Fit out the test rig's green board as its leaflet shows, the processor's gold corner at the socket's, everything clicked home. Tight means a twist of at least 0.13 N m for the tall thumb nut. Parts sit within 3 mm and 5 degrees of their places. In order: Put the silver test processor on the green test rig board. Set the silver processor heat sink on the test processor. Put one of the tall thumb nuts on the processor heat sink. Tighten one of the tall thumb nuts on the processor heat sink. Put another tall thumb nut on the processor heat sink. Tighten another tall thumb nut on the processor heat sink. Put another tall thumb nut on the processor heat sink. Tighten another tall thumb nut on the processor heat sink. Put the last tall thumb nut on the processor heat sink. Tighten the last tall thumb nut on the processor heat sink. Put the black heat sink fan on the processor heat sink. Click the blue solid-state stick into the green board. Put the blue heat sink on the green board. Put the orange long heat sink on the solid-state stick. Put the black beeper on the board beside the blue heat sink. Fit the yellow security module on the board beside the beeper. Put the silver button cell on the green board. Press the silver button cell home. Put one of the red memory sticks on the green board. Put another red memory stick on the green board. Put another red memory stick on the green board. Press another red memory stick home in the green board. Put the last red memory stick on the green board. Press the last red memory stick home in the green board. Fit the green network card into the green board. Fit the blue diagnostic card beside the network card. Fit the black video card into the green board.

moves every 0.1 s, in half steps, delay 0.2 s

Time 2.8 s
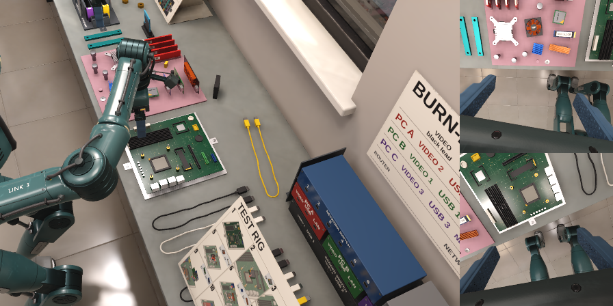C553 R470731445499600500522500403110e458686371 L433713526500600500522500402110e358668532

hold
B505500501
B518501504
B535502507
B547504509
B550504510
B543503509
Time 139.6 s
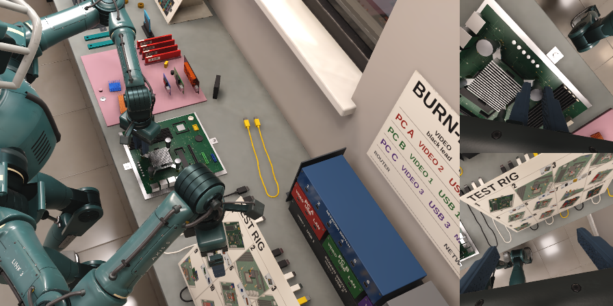C553 R519704346517599504523500403110e460689304 L469776454500600500422500563017e442704522

L501502502500624500500
L501502502500624500500
L501502502500624500500
L501502502500626500500e498496501
L501502502500618500500
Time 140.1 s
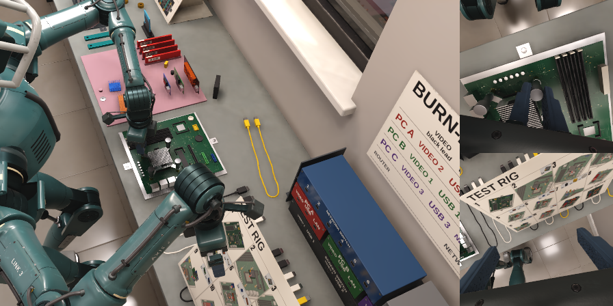C553 R519704346517599504523500403110e460689304 L469776454500600500522500598017e442704522

L501502502500576500500
hold
hold
hold
L501502502500450500510
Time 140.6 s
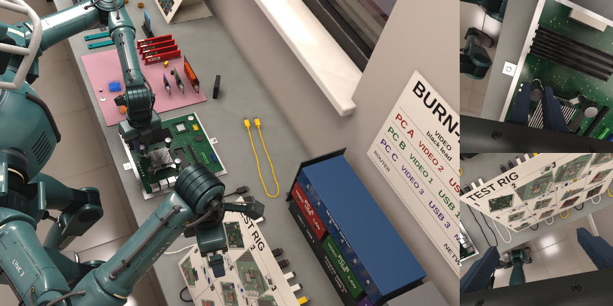C553 R519704346516599504523500403110e460689304 L469776454500600500585500553017e441703522

L501502502500400500508e500500500
L500502500500376500500
L499500498500376500500
L499500498500376500500e502498499
L500498500502374499500
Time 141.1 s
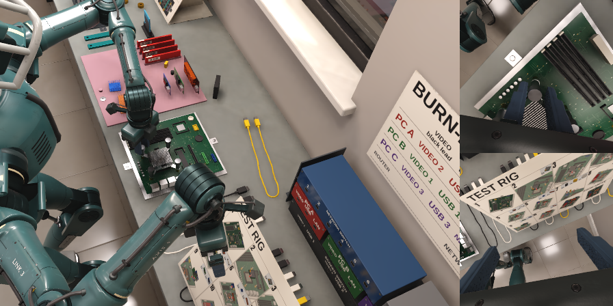C553 R519704346516599504523500403110e460689304 L469777454500600500543500590025e441704522

L502498499502374499500
L500500500500376500500
L501500502500376500500e500500500
L500500500500374500500
L500500500500374500500
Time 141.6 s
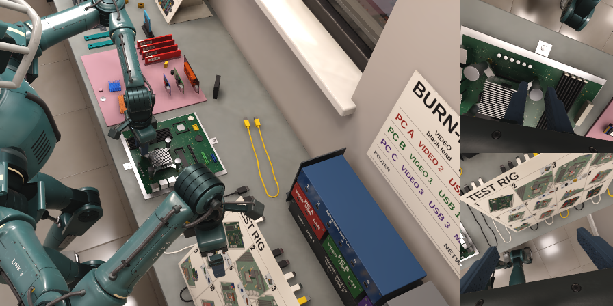C553 R519704346517599504523500403110e460689304 L469776454500600500438500578025e442704522

L500500500500376500500e500500500
L500500500500376500500
L499500498500376500500
L500502500500374500500e498504501
L500500500500374500500
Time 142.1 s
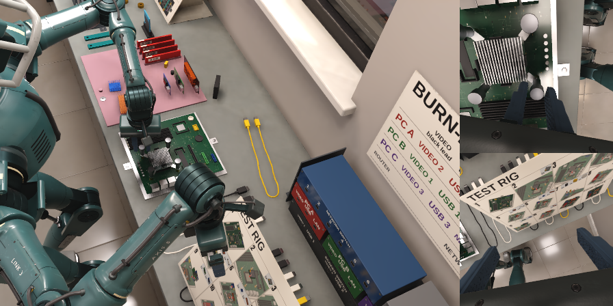C553 R519704346517599504523500403110e459688304 L469776454500600500402500478025e442704522

L500498500500376500500
L500498500500376500500e500500500
L500500500500376500500
L502500499500374500500
L500502500500374500500e500502500
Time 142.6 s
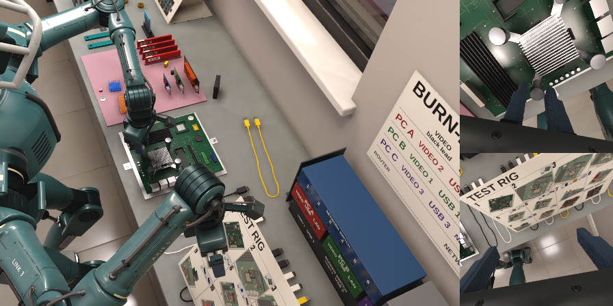C553 R519704346517599504523500403110e460689304 L469776454500600499477499403025e441706522

L500500500500376500500
L500500500500376500500
L500500500500392500475
Re498500501 L500500500500474500500e500498500
L500500500500564500500
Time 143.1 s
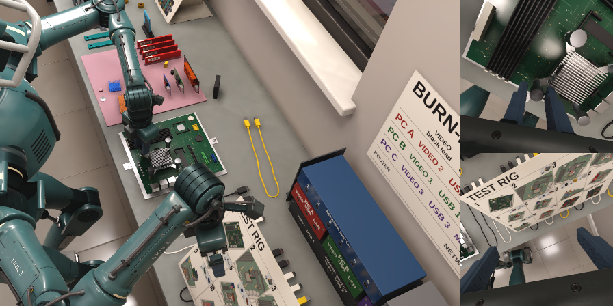C553 R519704346517599504523500403110e459688304 L469776454500600499578500437025e441707523

L500500500500614500500
L500500500500624500500e500496500
L498500501500626500500
L498500501500626500500e500494500
L498500501500626500500
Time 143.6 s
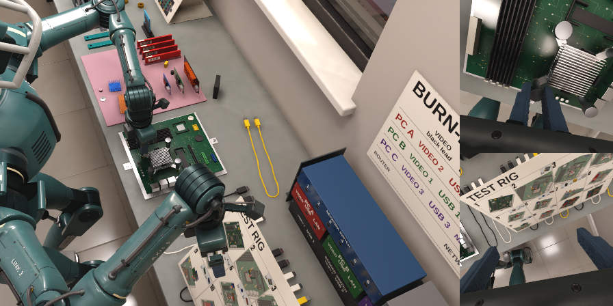C553 R519704346517599504523500403110e459689304 L469776454500600500543500410017e441706522

L498500501500626500500
L498500501500624500500e500494500
L498500501500624500500
L500500503500626500500
L500500503500626500500
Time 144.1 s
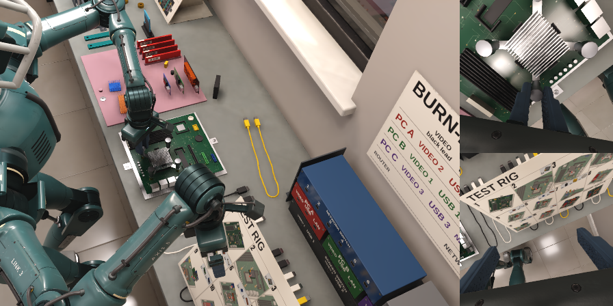C553 R519704346516599504523500403110e459688304 L469776454500600500437500422017e442705522

L500500503501624502500e500494500
L500500503501624502500
L501500504501626502500
L501500504501626502500e502492499
L501500504501624502500
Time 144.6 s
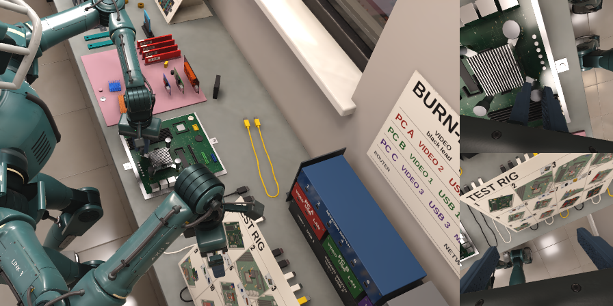C553 R519704346517599504523500403110e459689304 L469777454500600500403500523017e442705522

L501500504501624502500
L502500503500624500500
L502500503500624500500e498496501
L502500503500626500500
L501500502500626500500
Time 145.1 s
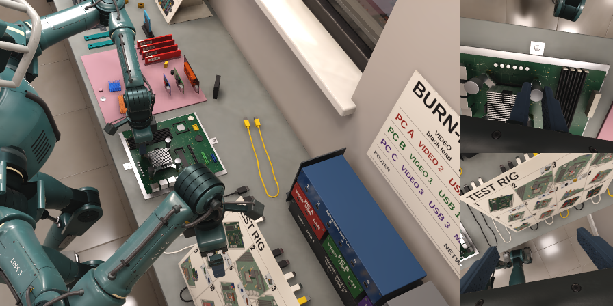C553 R519704346516599504523500403110e459688303 L469777454500600500478500598017e442704522

L501500502500624500500e502496496
L501500502500616500500
L501500502500576500500
hold
hold
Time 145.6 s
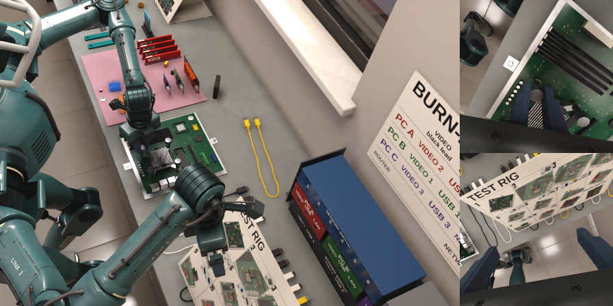C553 R519704346517599504523500403110e459688304 L469777454500600500577500564017e442703522

L501500502500500500500
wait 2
L501500502500450500510
L501500502500400500508e500498500
Re504506502 L500500500500376500500
L499500498500376500500
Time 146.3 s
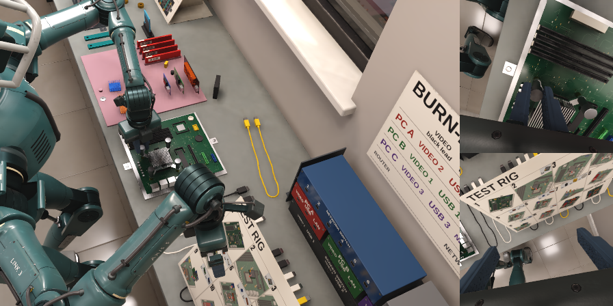C553 R519704346517599504523500403110e459688304 L469777454500600500578500563019e441704522

L499500498500376500500
L500500500500376500500e502500496
L500500500500374500500
L500500500500374500500
L500500500500376500500e500502500
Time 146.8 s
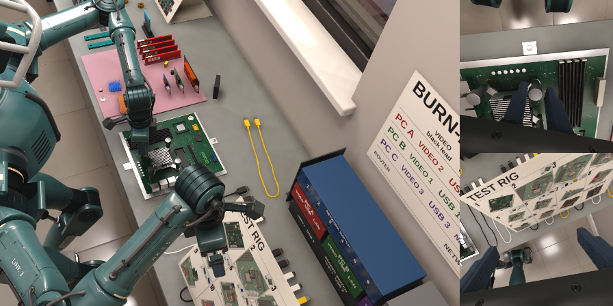C553 R519704346517599504523500403110e460689304 L469777454500600500478500598025e441704522

L500500500500376500500
L500500500500374500500
L500500500501374502500e502500499
L500500500501376502500
L502500499500376500500
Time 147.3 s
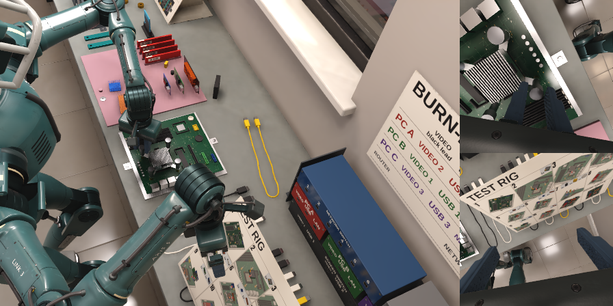C553 R519704346516599504523500403110e460689304 L469777454500600500403500523025e441705522

L500500500500376500500e498500501
L500498500500374500500
L499498498502374499500
L499500498500376500500
L500502500500376500500e498502504
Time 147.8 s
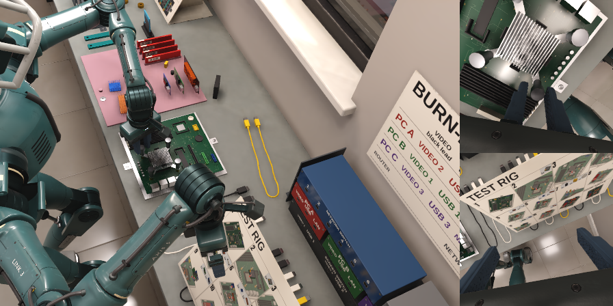C553 R519704346516599504523500403110e460689304 L469776454499600500437499422025e441705522

L501500502500374500500
L500498500502374499500
L500500500500376500500e500500500
L500500500500376500500
L500500500500392500475
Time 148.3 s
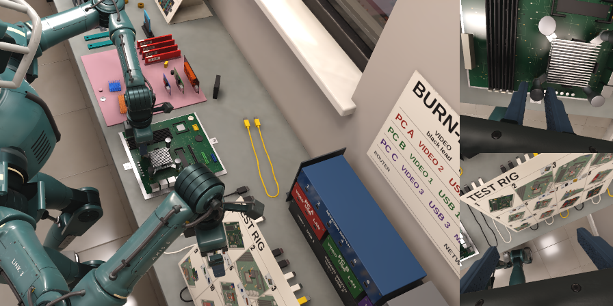C553 R519704346517599504523500403110e460689304 L469776454500600500543500410025e441706522

L500502500500474500500
L500500500500564500500
L500500500500614500500e500492500
L500500500500626500500
L498500501500626500500
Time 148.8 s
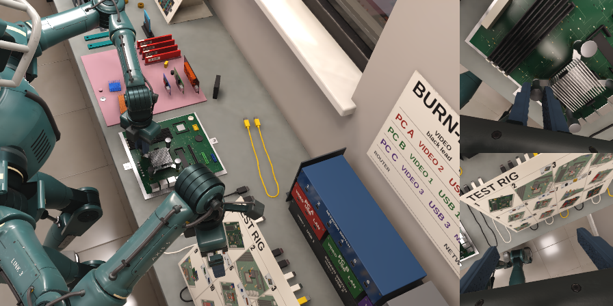C553 R519704346516599504523500403110e460688303 L469776454500600500578500437017e441707523

L498500501500626500500e500492500
L498500501500624500500
L498500501500624500500
L498500501500626500500
L500500503501626502500e500494500
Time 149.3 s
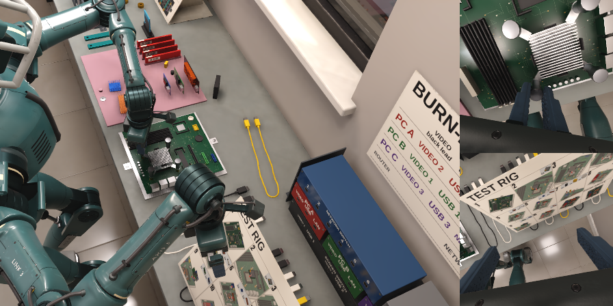C553 R519704346517599504523500403110e460689304 L469776454500600500477500403017e442705522

L500500503501624502500
L500500503501624502500
L500500503501626502500e502496499
L500500503501626502500
L500500503501624502500
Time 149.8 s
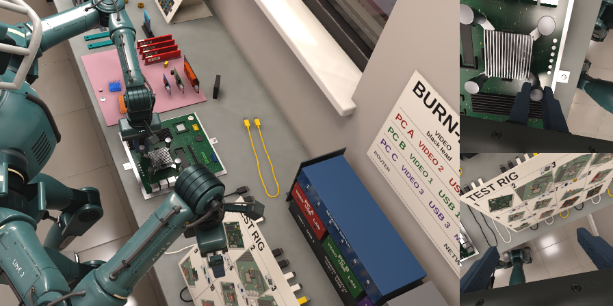C553 R519704346516599504523500403110e460689304 L469776454500600500402500478017e442705522

L501500504501624502500e502494496
L501500504501624502500
L501500504501626502500
L502502503501626502500
L502502503501624502500e502492496
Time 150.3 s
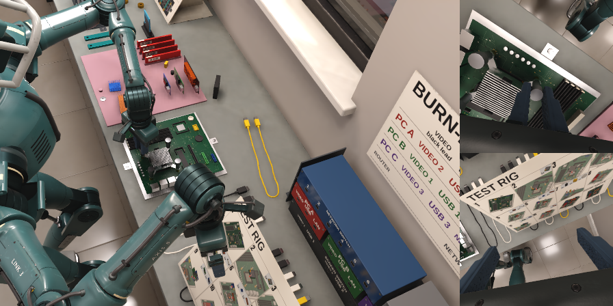C553 R519704346517599504523500403110e460689304 L469776454500600500438500579017e442704522

L501502502502624499500
L501502502502624499500
L501502502500626500500
L501502502500618500500e500498500
L501502502500576500500
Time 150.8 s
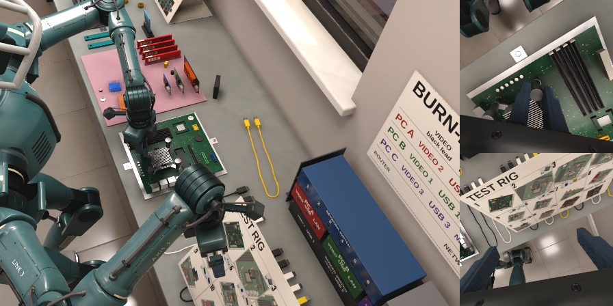C553 R519704346516599504523500403110e460689304 L469776454500600500544500590017e442704522

hold
hold
hold
L501500502500450500510
L501500502500402500508e502500496
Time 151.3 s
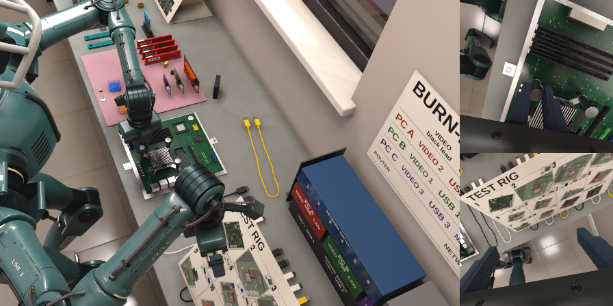C553 R519704346517599504523500403110e460689304 L469777454500600500585500553017e442703522

L500500500500378500500
L499500498502378499500
L500500500502378499500e502502499
L500500500500378500500
L500500500500376500500e500498500
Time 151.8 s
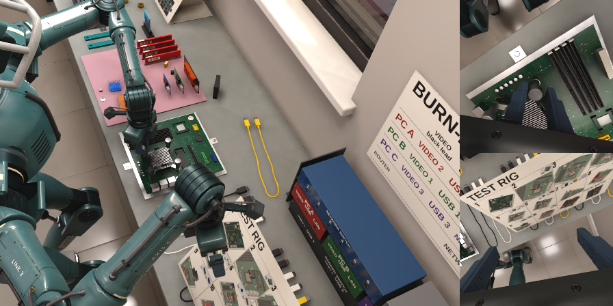C553 R519704346517599504523500403110e460689304 L469777454500600500524500597025e442704522

L500500500500376500500
L502498499502378499500
L500498500500378500500e498502501
L500500500500378500500
L500500500500376500500
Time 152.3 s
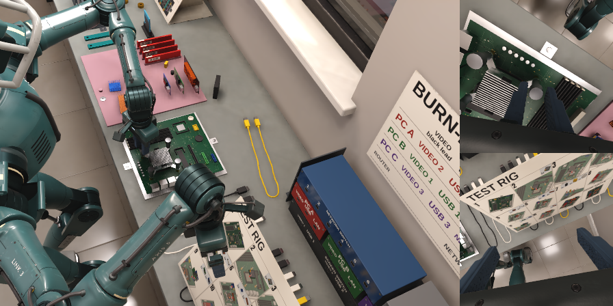C553 R519704346516599504523500403110e460689304 L469776454500600500424500565025e442704522

L500498500500376500500e500500500
L500500500500378500500
L500500500500378500500
L500502500500378500500e500500500
L500500500500378500500
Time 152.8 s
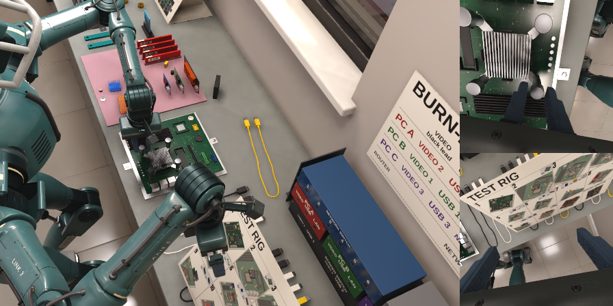C553 R519703346517599504523500403110e460689304 L469776454500600500407500462025e441705522

L499498498502378499500
L500500500500376500500e498504501
L500500500500376500500
L500500500500378500500
L500498500500378500500e500498500
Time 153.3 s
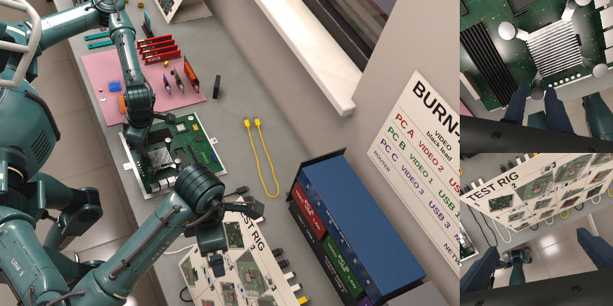C553 R519704346516599504523500403110e460689304 L469776454500600500492500400025e441705522

L500500500500378500500
L500498500500392500475
L499500498500474500500
L500500500500564500500
L500500500500614500500e500494500
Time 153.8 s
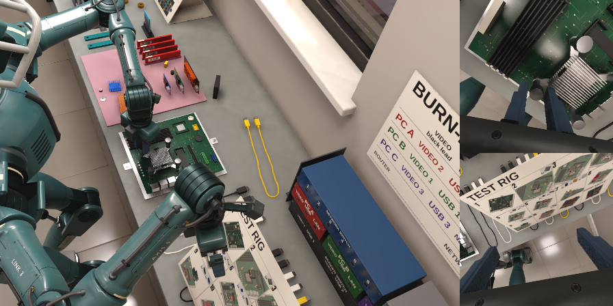C553 R519704346517599504523500403110e460689304 L469776454500600500583500444020e441706522

L500500500500622500500
L498500501500622500500
L498500501500622500500e500494500
L498500501500624500500
L498500501500624500500
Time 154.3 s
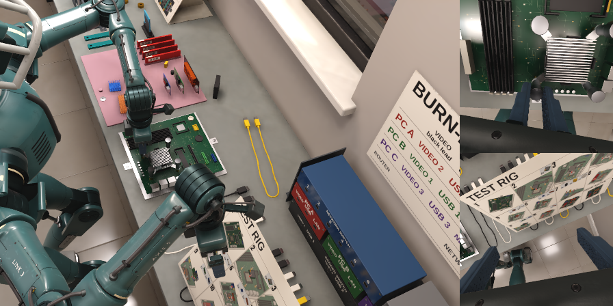C553 R519704346516599504523500403110e460689304 L469776454500600500514500401017e441706522

L498500501500622500500e500494500
L500500503501622502500
L500500503501624502500
L500500503501622502500
L500500503501622502500e500494500
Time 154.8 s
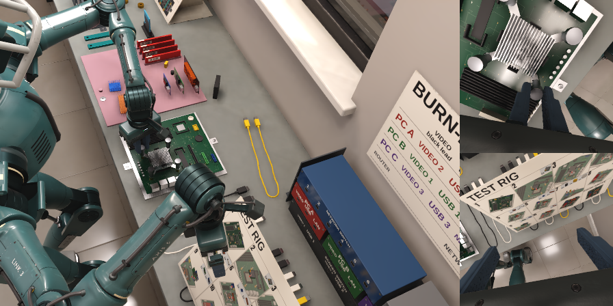C553 R519704346517599504523500403110e460689304 L469776454500600500418500443017e442704522

L500500503501622502500
L501500504501624502500
L501500504501622502500e500496500
L501500504501622502500
L502500503501622502500
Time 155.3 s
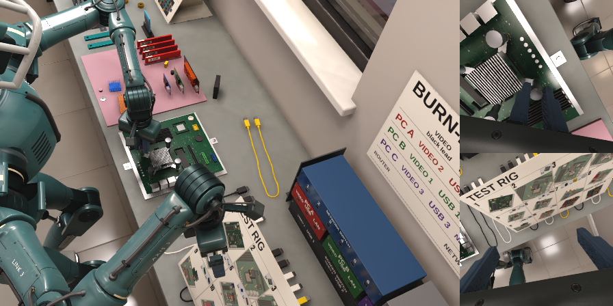C553 R519704346516599504523500403110e460689304 L469776454500600500412500548017e442704522

L502500503501622502500e502494499
L502500503500622500500
L502500503502624499500
L501500502502624499500
L501500502500626500500e498494501
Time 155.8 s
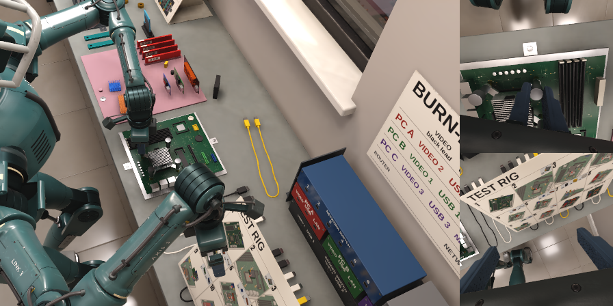C553 R519704346517599504523500403110e460689304 L469776454500600500501500600017e442704522

L501500502500618500500
L501500502500578500500
hold
hold
hold
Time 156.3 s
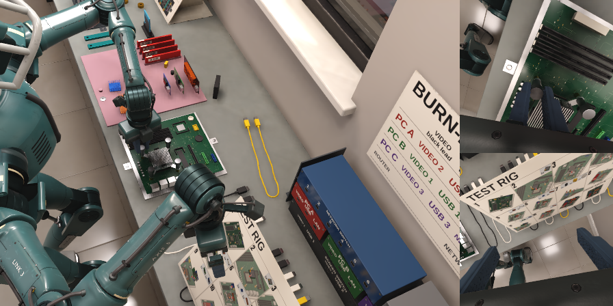C553 R519704346516599504523500403110e460689304 L469776454500600500583500556017e442703522

L501500502500502500511
hold
hold
hold
L500496500
